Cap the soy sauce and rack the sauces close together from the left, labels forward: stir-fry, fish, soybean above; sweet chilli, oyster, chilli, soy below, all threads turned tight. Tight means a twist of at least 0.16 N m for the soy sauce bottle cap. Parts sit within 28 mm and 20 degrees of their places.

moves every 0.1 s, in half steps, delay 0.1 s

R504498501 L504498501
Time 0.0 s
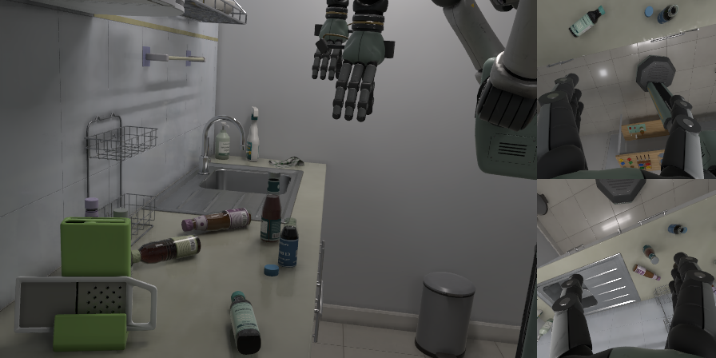C513 R545504616500600500460500408126t500425645i523574647m500574647r477574647e623442629 L546518501500600500540500591126t500576645i523426647m500426647r477426647e615443468

R505508497500496502500t500503500i500496500m500496500r500496500 L504508499504498503500t500496500i500504500m500504500r500504500
R506524487497490504500t500507500i500493500m500493500r500493500 L505526495511494508500t500493500i500508500m500508500r500508500
R506548473495482509500t500510500i500490500m500490500r500490500e496508566 L506550487522490513500t500490500i500510500m500510500r500510500e527564427
R506568460492472515500t500511500i500490500m500490500r500490500e493516588 L505574480534484517500t500489500i500510500m500510500r500510500e555582417
R507578454489468519500t500509499i500490499m500490499r500490499e488528593 L507588481540482520500t500490500i500510500m500510500r500510500e568592419
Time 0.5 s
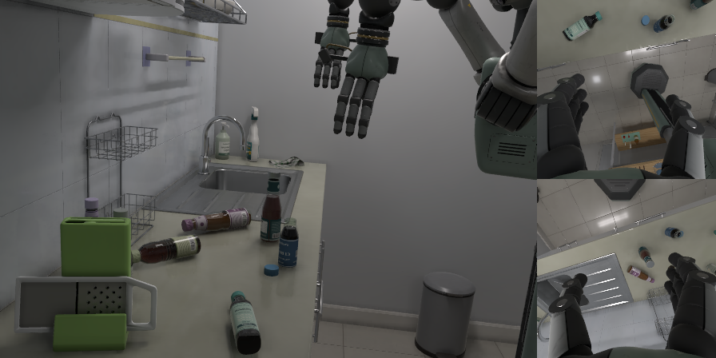C513 R545514610494600497472495404111t500434646i523563647m500563647r477563647e622443642 L546529498491598516534488593112t500566645i523437647m500437647r477437647e622455455

R504580460487468520500t500507499i500489499m500489499r500489499e486536585 L508588485540482520500t500492500i500511500m500511500r500511500e569600429
R501580466487470520500t500506500i500489500m500489500r500489500e485540575 L508586489538482520500t500494500i500511500m500511500r500511500
R498580469487470522500t500506500i500490500m500490500r500490500e484544568 L505588493536480517500t500494500i500511500m500511500r500511500
R496584469484470526500t500507500i500494500m500494500r500494500e485548564 L505592495536478513500t500494500i500511500m500511500r500511500e557588468
R496588471484470528500t500508500i500496500m500496500r500496500 L505596497537478511500t500493499i500511500m500511500r500511500e548580477
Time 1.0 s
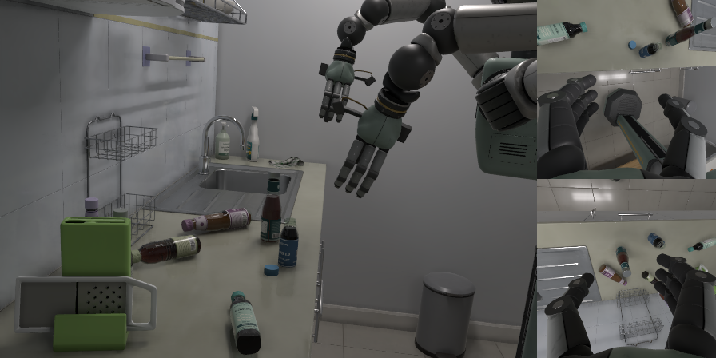C513 R544536600477596481504482402087t500443645i523548647m500548647r477548647e618454662 L546553496471584546522459589086t500556646i523453647m500453647r477453647e640481440

R494598469483470532500t500507500i500499500m500499500r500499500 L501602506537474509500t500492499i500505500m500505500r500505500e533572483
R493608465481470536500t500504500i500495500m500495500r500495500 L497612518538470505500t500491500i500505500m500505500r500505500e512568484
R494616461480470540500t500499500i500499500m500499500r500499500 L487612536529468498500t500490500e474564482
R492618456479470543500t500501500 L476606551518468488500t500499500i500502500m500502500r500502500
R493614450481474548500t500502500i500500501m500500501r500500501 L460588565503468476500t500491499i500507499m500507499r500507499
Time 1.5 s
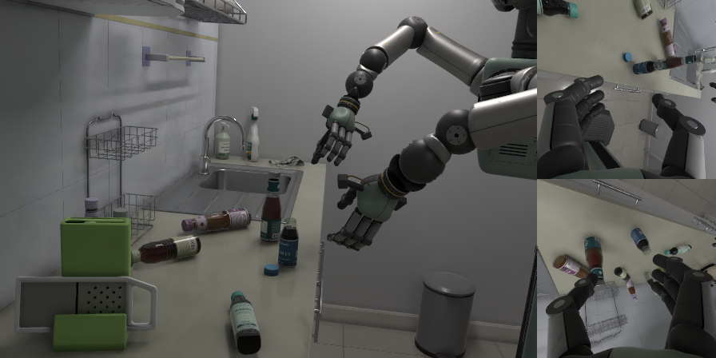C513 R541565588456579457539473412080t500448645i523545646m500545646r477545646e611476676 L542581503455568558500435576068t500546645i523460647m500460647r477460647e637498436

R496612447485480548500t500512500i500495500m500495500r500495500e463630519 L449576573491470466500t500500499i500501500m500501500r500501500
R498606445489484549500t500502500i500501500m500501500r500501500e462630496 L441560574479476463500t500497500
R498602443491488547500t500502500i500501500m500501500r500501500e466638485 L437550570471480461500t500498500
R495592449496492544500i500503500m500503500r500503500e479650481 L434540563467484463500i500498500m500498500r500498500
R494586455500496540500e493656479 L436534563465488465500
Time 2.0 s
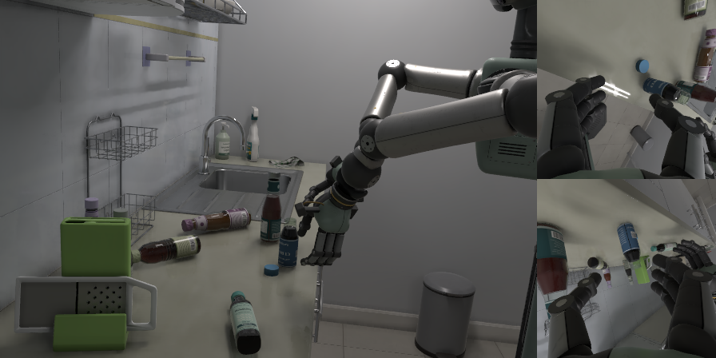C513 R538592572436551443559485421075t500453645i523545647m500545647r477545647e603512676 L525599521471589535464456582063t500542645i523461647m500461647r477461647e592510442

R494576461503498535500e507648477 L440532562464492467500
R496558471502500527500e514618476 L448530565462498468500e340536638
R497540479503500519500e508576475 L455528570464504470500e361514660
R499522490503500510500e501536482 L471520560471506478500e401498639
L486512542480506487500e434490604
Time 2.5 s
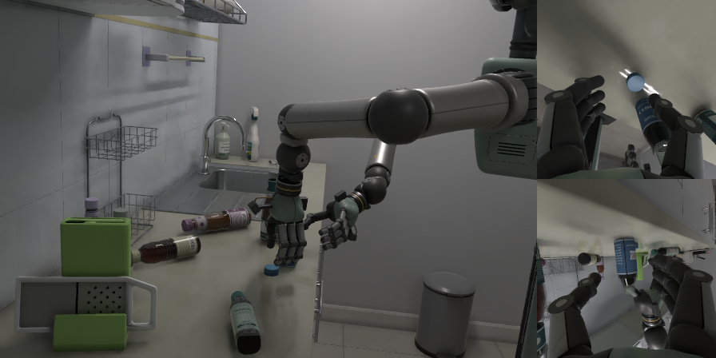C513 R536606565427538443561500421076t500453645i523546647m500546647r477546647e604538670 L512607538497600505457495590064t500542645i523460647m500460647r477460647e554518477

L495504520489504494500
hold
hold
hold
hold
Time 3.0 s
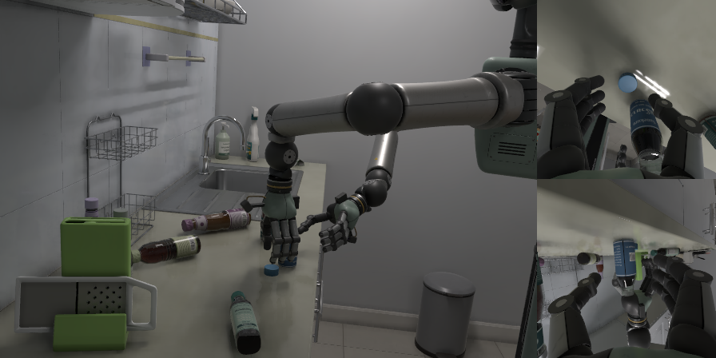C513 R536606565427537443561500421076t500453645i523546647m500546647r477546647e604538670 L511608540500600500458500591064t500542645i523460647m500460647r477460647e550517483

hold
R504498503 L503498505
R506498503
hold
L504496501
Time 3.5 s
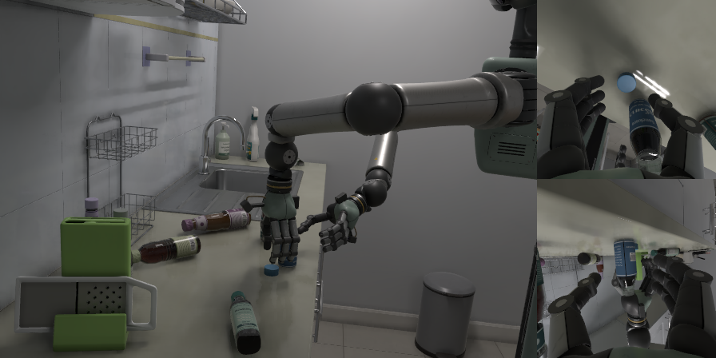C513 R536606565427537443561500421076t500453645i523546647m500546647r477546647e604538670 L511608540500600500458500591064t500542645i523460647m500460647r477460647e550517483

hold
hold
L502504500t500496500i500504500m500504500r500504500
L500514500t500495500i500505500m500505500r500505500e497498508
L500524500500498500500t500495500i500505500m500505500r500505500e494496511
L498530502t500499500i500501500m500501500r500501500e496502512
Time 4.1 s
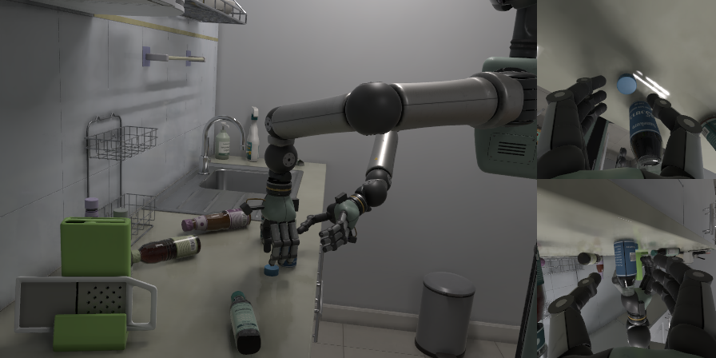C513 R536606565427537443561500421076t500453645i523546647m500546647r477546647e604538670 L510611540500600500457500591056t500538645i523464647m500464647r477464647e550516484

L500532500t500494499i500503499m500503499r500503499
L502528500t500499500i500502500m500502500r500502500
L504520501t500497500i500502500m500502500r500502500
L502508502t500492499i500505500m500505500r500505500
L502502500t500499500i500500501m500500501r500500501
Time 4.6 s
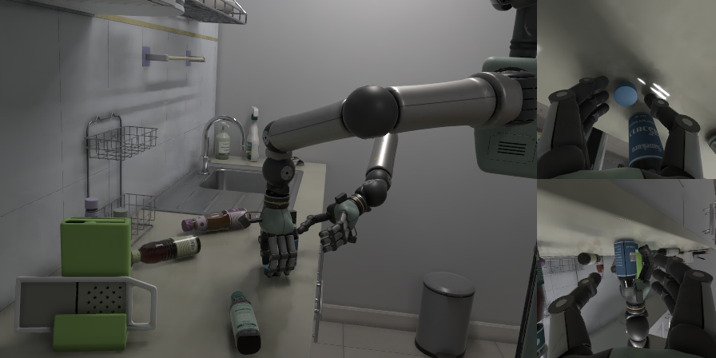C513 R536606565427538443561500421076t500453645i523546647m500546647r477546647e604538670 L510618540500600500457500590049t500534645i523467647m500467647r477467647e549518486

Li500499500m500499500r500499500
L504498501
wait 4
L504496499
hold
hold
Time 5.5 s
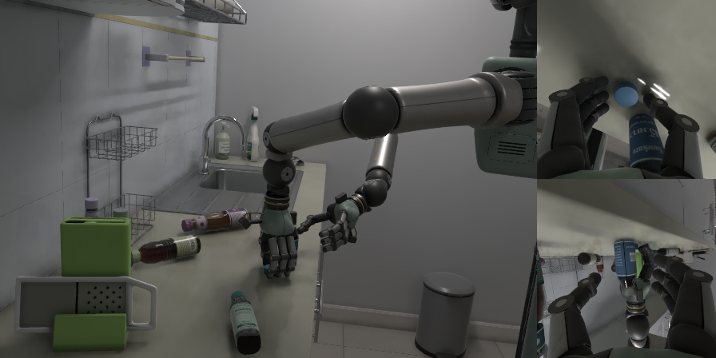C513 R536606565427537443561500421076t500453645i523546647m500546647r477546647e604538670 L510618540500600500457500590050t500534645i523466647m500466647r477466647e550519485

hold
Lt500497500i500503500m500503500r500503500
Lt500494500i500507500m500507500r500507500
Lt500490500i500510500m500510500r500510500
Lt500489500i500511500m500511500r500511500
Lt500497500i500502500m500502500r500502500
Li500501500m500501500r500501500
Li500502500r500502500
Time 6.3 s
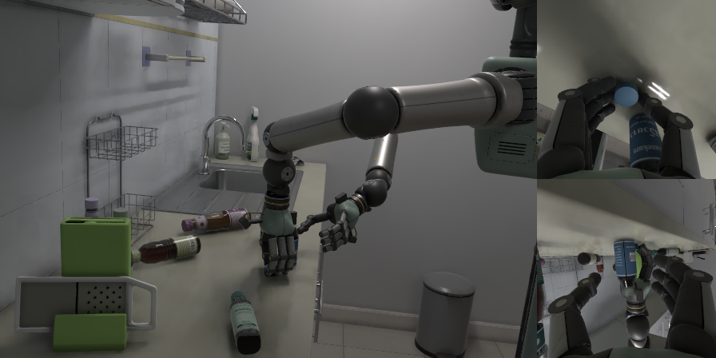C513 R536606565427537443561500421076t500453645i523546647m500546647r477546647e604538670 L510618540500600500457500590034t500526645i523476647m500475647r477476647e550519485

Lt500497499i500502499m500503499r500502499
Lt500491498i500504499m500505499r500504499
Lt500487496i500506498m500507498r500506498
Lt500488497
Li500505499m500510498r500505499
Lm500512497
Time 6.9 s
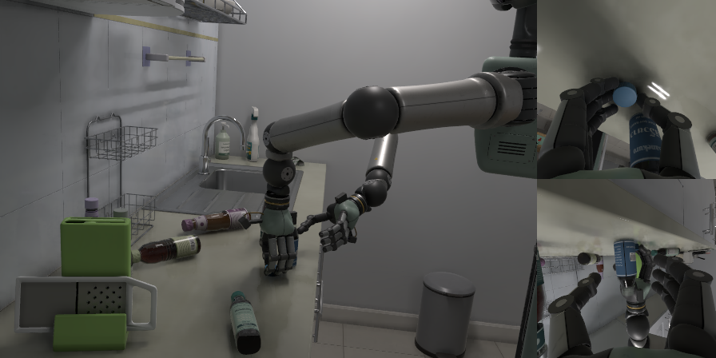C513 R536606565427537443561500421076t500453645i523546647m500546647r477546647e604538670 L510618540500600500457500590030t500521644i523482645m500474647r477482645e550519485

Li500503500m500514497
Lt500491497m500515496
R496496497t500503500i500497500m500497500r500497500 L502492500r500501500
R487496490t500504500i500495500m500495500r500495500 L502480500500498500500
R473498480 L504462501500486500500t500492498m500513497
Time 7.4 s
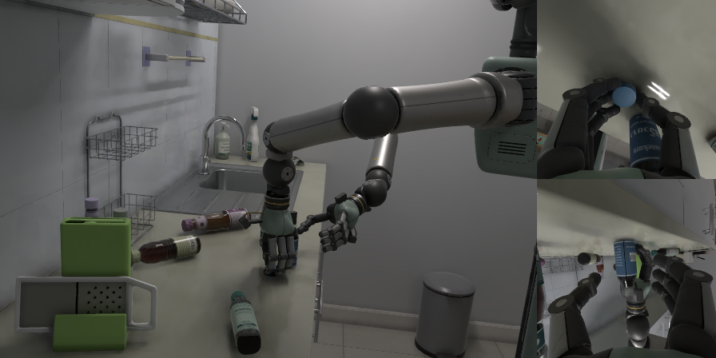C513 R535605565427537443561500421074t500454645i523545647m500545647r477545647e604538669 L510617540500600500457500590029t500521644i523484645m500474647r477485645e550518485

R456502467t500504500i500495500m500495500r500495500 L504444501500470500500i500501500e498468498
R451502463t500504500i500495500m500495500r500495500 L502430500500448500500t500493499r500499501e496448499
R455504465t500504500i500495500m500495500r500495500 L502420500500426502500t500493498e500432500
R464504472t500504500i500495500m500495500r500495500 L504416501500412500500m500510497e501426504
R476502482t500504500i500495500m500495500r500495500 L504416503500404500500t500494498i500499500m500508498r500499500e503422510
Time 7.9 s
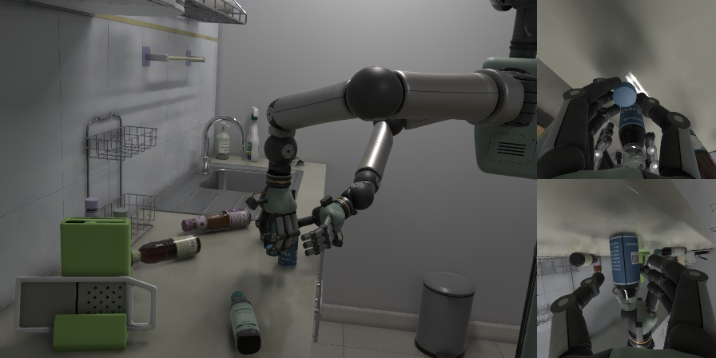C513 R523607556427537443561500421061t500459645i523538647m500538647r477538647e600540658 L510600540500600500421500562030t500522645i523484645m500475647r477484645e550503483

R491502491t500505500i500495500m500495500r500495500 L503424505500402500500t500495498e504430515
R498498498t500505500i500495500m500495500r500495500 L505430507500402500500t500496499r500499500e504448513
Rt500505500i500495500m500495500r500495500 L509444509500402500500m500510498e504458511
Rt500505500i500495500m500495500r500495500 L512458514500402500500t500495499e500474512
R502498500t500506500i500494500m500494500r500494500 L514470518500402500500e497480518
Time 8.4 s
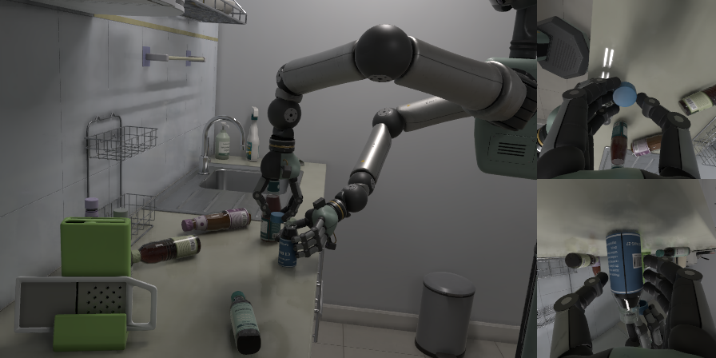C513 R520607554427537443561500421049t500465645i523531647m500531647r477531647e599541656 L511583541500600500403500476030t500523645i523483645m500475647r477483645e552489484

Rt500506500i500494500m500494500r500494500 L517482523500402500500t500494498i500501500e497482518
Rt500506500i500494500m500498500r500494500 L518492527500402500500
Rt500501500i500500499m500500499r500494500 L520496529500402500500e491500519
Rt500507498i500497499m500496499r500497499 L522498529500402500500e493492521
Rt500518494i500491497m500490497r500493497 L522498529500402500500e493496519
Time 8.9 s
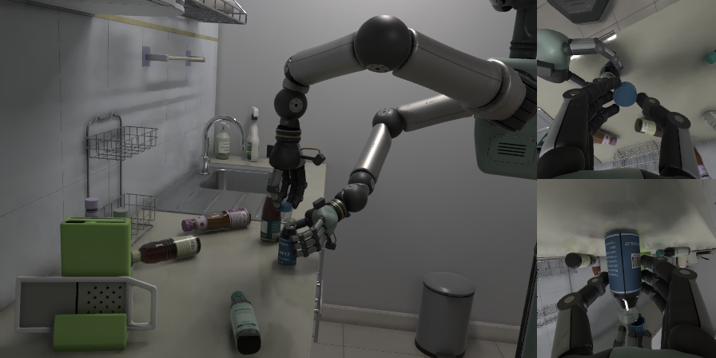C513 R520607554427538443561500421043t500467646i523527647m500528647r477525647e599541656 L515580548500600500459500409030t500522645i523483645m500475647r477483645e551487488

Rt500528490i500485496m500485496r500488496 L521500525500402500500t500495499e492506515
Rt500529489i500484496m500484496r500486496 L517504523500404500500i500499500e492504515
Rr500486496 L514508518500410500500e493498517
Ri500484496m500483496 L512514512500422500500e494504513
L509514507500440502500e495510507
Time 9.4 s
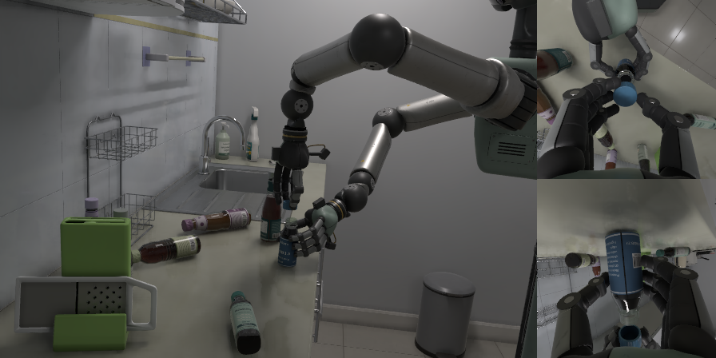C513 R520607554427538443561500421039t500471644i523527647m500527646r477524646e599541656 L519581553501600500543500410030t500523645i523483646m500475647r477483645e550487491

Ri500483495 L506514503502462502500e495510505
L504508503502480500500e495510505
Le497506504
L502500500500498500500
hold
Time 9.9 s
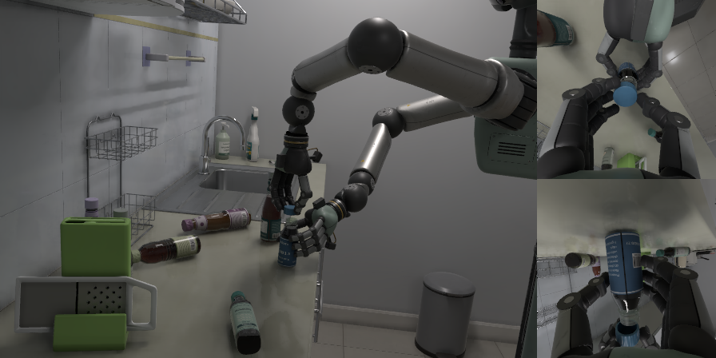C513 R520607554427538443561500421039t500470644i523527647m500527647r477524646e599541656 L520584554500600500565500424030t500523645i523483646m500475647r477483645e550489491

hold
L504498501
hold
R504498499
hold
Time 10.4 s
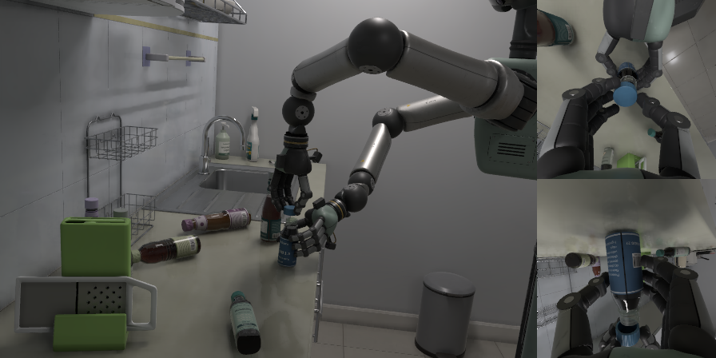C513 R520607554427538443561500421039t500471644i523527647m500527647r477524646e599541656 L520584554500600500565500424030t500523645i523483646m500475647r477483645e550489491

hold
hold
L504502499
L504506499
L504510499500498500500
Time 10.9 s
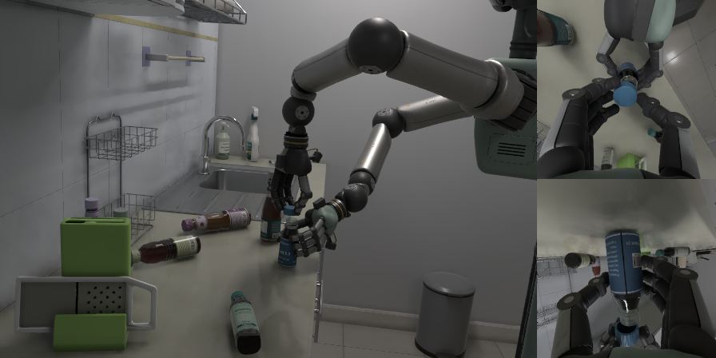C513 R520607554427538443561500421039t500471644i523527647m500527647r477524646e599541656 L520585554500600500565500424030t500523645i523483646m500475647r477483645e550489491

L504512499500492500500
L504510499500478500500
L504506501500462502500
L504504501500452502500
L504504501500448500500
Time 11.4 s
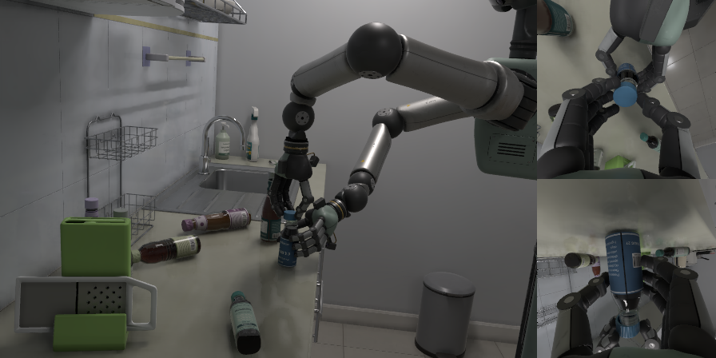C513 R520607554427538443561500421039t500471644i523527647m500527647r477524646e599541656 L520587553500600500579500439030t500523645i523483646m500475647r477483645e549492491

L504506501500446500500e497504504
L504506501500448500500
L504504501500456500500
L504502503500464500500
L504502503500478500500
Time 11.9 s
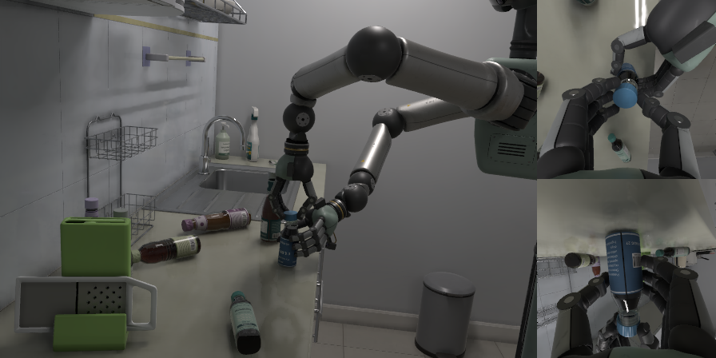C513 R520607554427538443561500421039t500470644i523527647m500527647r477524646e599541656 L520588553500600500598500479030t500523645i523483646m500475647r477483645e549493490

hold
hold
L504500501
L504496501500504500500
L502492500500514500500
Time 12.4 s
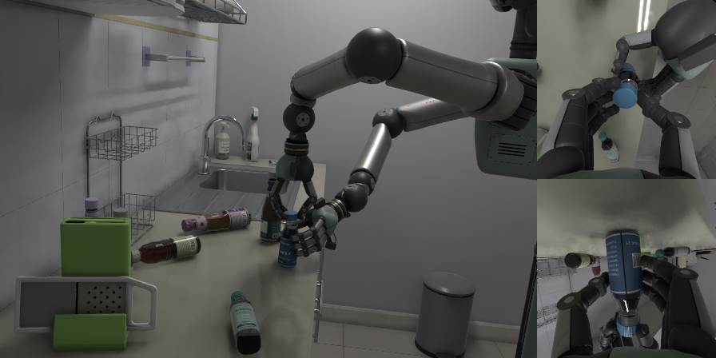C513 R520607554427538443561500421039t500470644i523527647m500527647r477524646e599541656 L520588553500600500599500485030t500523645i523483646m500475647r477483645e549493490

L502488502500526500500
L504486503500546500500
L504488503500562500500
L504490501500566502500e501484508
L502490500500562502500
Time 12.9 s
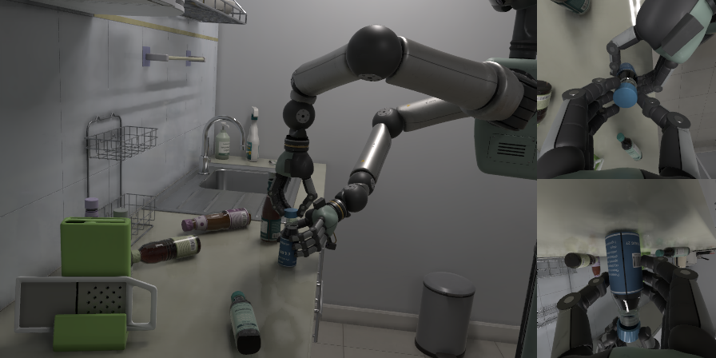C513 R520607554427538443561500421039t500470644i523527647m500527647r477524646e599541656 L520586554500600500586500449030t500523645i523483646m500475647r477483645e549490490

L502492500500548500500
L504494501500532500500
L504496501498516500500
hold
R504498503 L502498502500500500500
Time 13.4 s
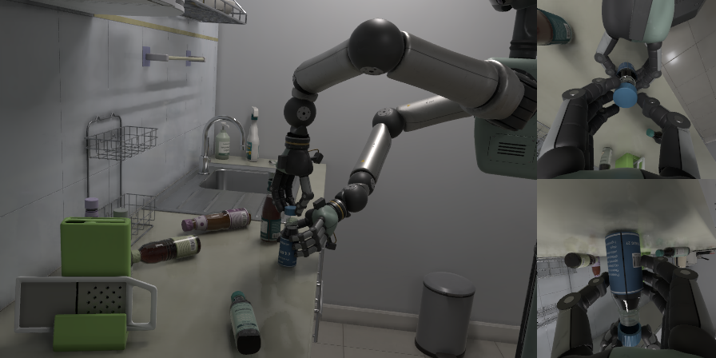C513 R520607554427538443561500421039t500471644i523527647m500527647r477524646e599541656 L520584553500600500565500424030t500523645i523483646m500475647r477483645e550489491

hold
hold
L504504501
L504508501
L502512500500498500500
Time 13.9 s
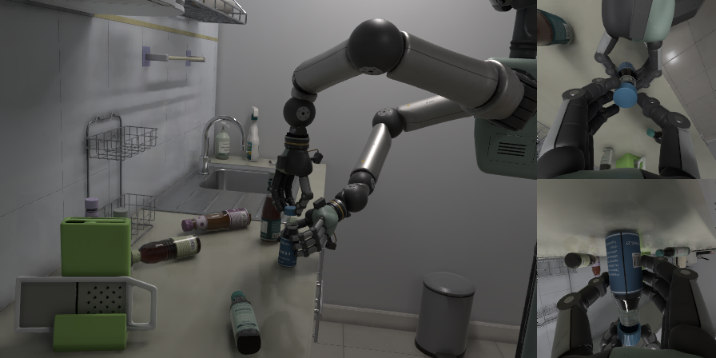C513 R521607554427538443561500421039t500471644i523527647m500527647r477524646e599541656 L520585553500600500565500424030t500523645i523483646m500475647r477483645e549490491

L502512500500494500500
L504508501500478500500
L504504501500462500500
Rt500526491m500483495 L504504501500452502500
L504504503500448502500e497506504
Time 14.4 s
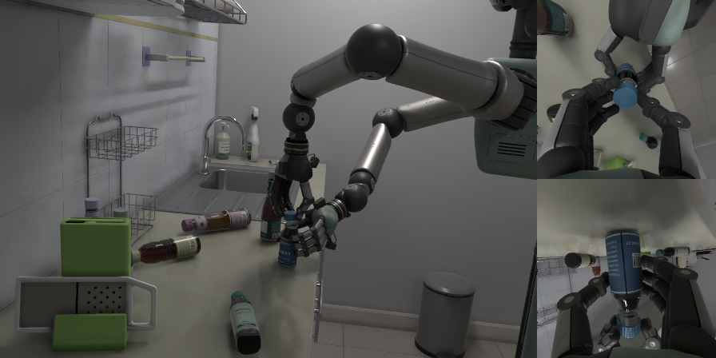C513 R520607554427538443561500421039t500471644i523527647m500527647r477524646e599541656 L520588553500600500579500439030t500523645i523483646m500475647r477483645e549492491

L504504503500448500500
L504504503500448500500
L504506501500456500500
L502504500500466500500
L502500502500480500500
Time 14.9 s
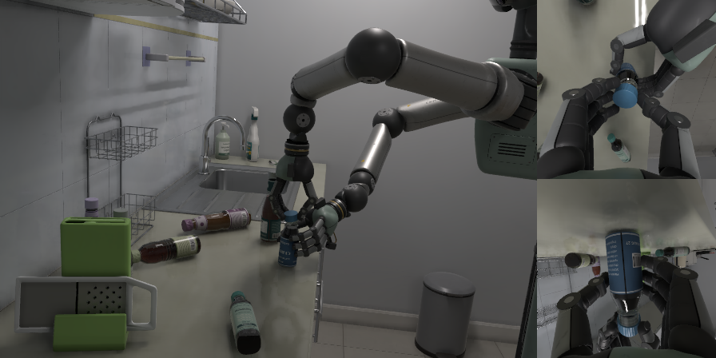C513 R520607554427538443561500421039t500470645i523526646m500527646r477523646e599541656 L520589553500600500598500479030t500523645i523483646m500475647r477483645e549494490

L504502503
hold
hold
L502498502
L502496500500504502500
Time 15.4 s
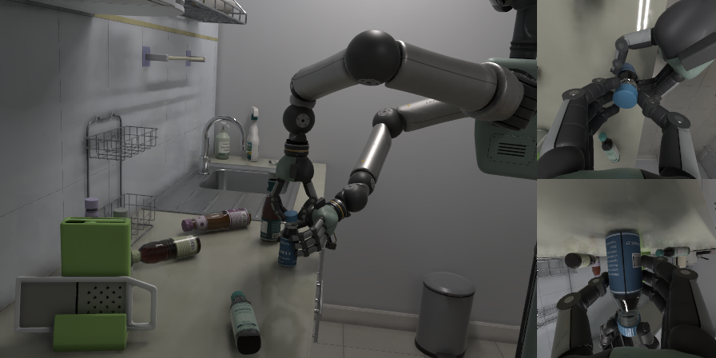C513 R521607554427538443561500421039t500470645i523526646m500527646r477523646e599541656 L520589553501600500599499485030t500523645i523483646m500475647r477483645e549494491

L502492502500514502500
L504488503500526500500e502486502
L504486503500544500500
L504486501500560500500
L504490501500566500500
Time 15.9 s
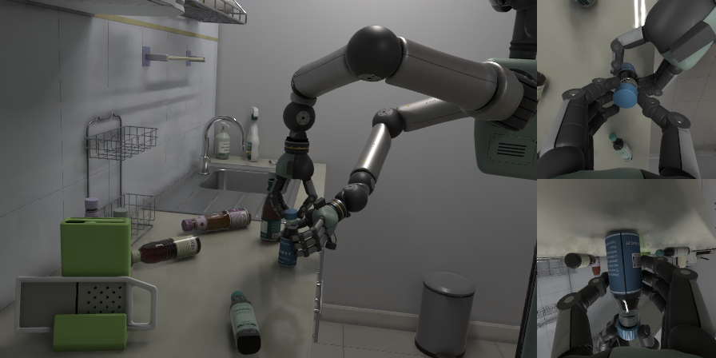C513 R521607554427538443561500421039t500470645i523526646m500527646r477523646e599541656 L520587554500600500592500460030t500523645i523483646m500475647r477483645e549491491

L502492500500564500500
L502494500500550500500e499490510
L502494500500532500500
L504496503500516500500
L504498501
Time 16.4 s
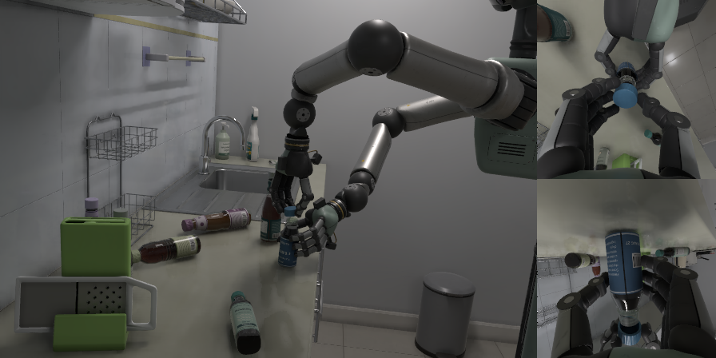C513 R521607554427538443561500421039t500470645i523526646m500527646r477523646e599541656 L520585553500600500565500424030t500523645i523483646m500475647r477483645e550489491

Lt500496499m500508498
hold
hold
L502502502
L502508502
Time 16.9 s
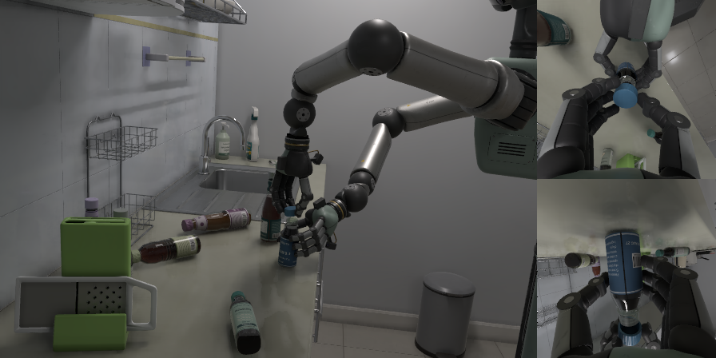C513 R521607554427538443561500421039t500470645i523526646m500527646r477523646e599541656 L520585553500600500565500424030t500523645i523483646m500475647r477483645e550489491

L502510502500496500500
L504510501500492500500
L504508501500476500500
L504506501500460500500
L502504500500452502500
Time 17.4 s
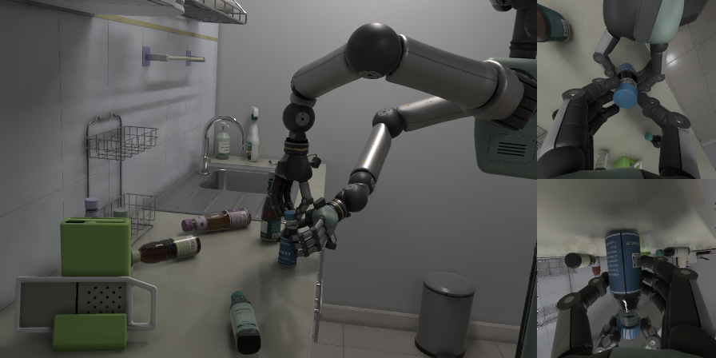C513 R521607554427538443561500421039t500470645i523526646m500527646r477523646e599541656 L520588554501600500574500433030t500523645i523483646m500475647r477483645e549492491

L504504503500448502500
L504504503500448500500e497506506
L504504503500448500500
L504504503500456500500
L504504503500466500500t500494499m500509498
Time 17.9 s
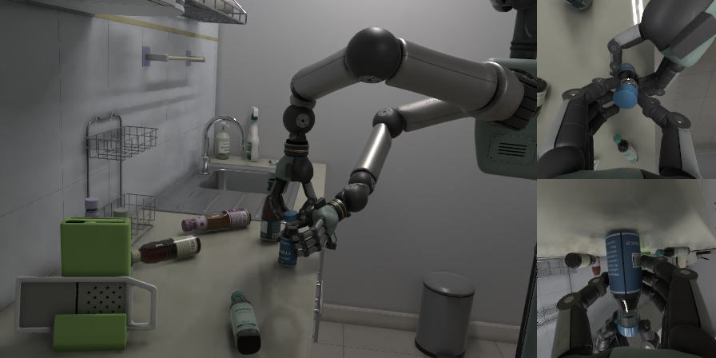C513 R521607554427538443561500421039t500470645i523526646m500526646r477523646e599541656 L520589554500600500596500474030t500523645i523483646m500475647r477483645e549494491

L502504502500480500500
hold
hold
L502500502
L502496502500504502500
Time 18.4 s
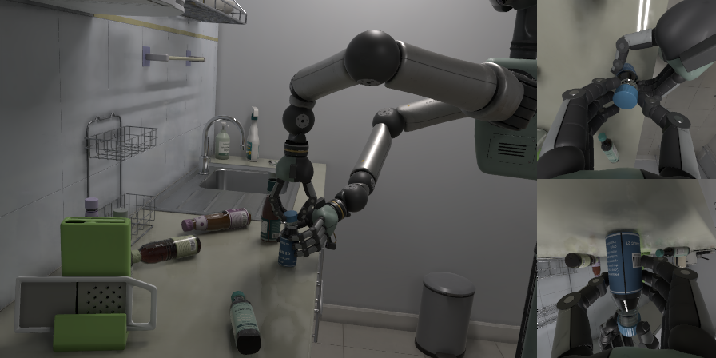C513 R520607554427538443561500421039t500470645i523526646m500526646r477523646e599541656 L520589554501600500599499486030t500523645i523483646m500476647r477483645e548494491

L502492502500514502500
L504490503500526500500
L504488503500546500500t500494498m500507498e502484502
L504488501500562500500t500495498
L504488501500566500500r500499500
